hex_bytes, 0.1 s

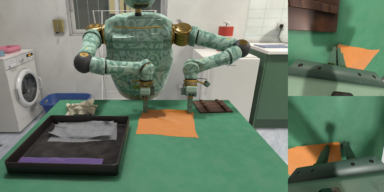R 5 466 1050, -1 100 0, 7 0 100, 43. L 225 460 1005, -2 96 -28, -7 -28 -96, 2. Base. Camera 479, 0 36 93, 100 1 0

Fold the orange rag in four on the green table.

80B8078008008008009BB800800800800800800FFF800800800
